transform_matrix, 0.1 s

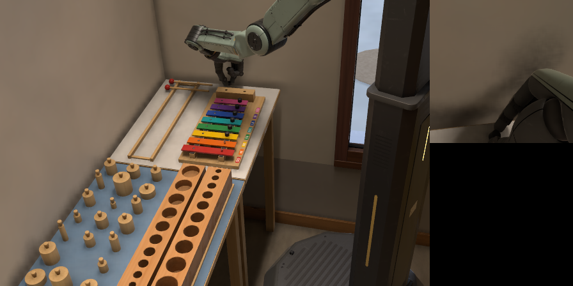R 640 -214 777, 0 -2 -100, -29 -96 2, 2, tips 20 41 149, 21 71 150, 8 53 86, -13 49 76. Base. Camera -510 1148 1814, 54 -59 -60, -77 -63 -8
matrix: 0.957 -0.291 -0.004 0.640 -0.291 -0.957 -0.019 -0.214 0.002 0.020 -1.000 0.777; gripper: 0.002; thumb: 0.020 0.041 0.149; index: 0.021 0.071 0.150; middle: 0.008 0.053 0.086; ring: -0.013 0.049 0.076
base: 0.000 0.000 0.000

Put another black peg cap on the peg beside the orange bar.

matrix: 0.963 -0.271 -0.004 0.635 -0.271 -0.962 -0.019 -0.208 0.001 0.020 -1.000 0.805; gripper: 0.000; thumb: 0.020 0.043 0.148; index: 0.022 0.068 0.150
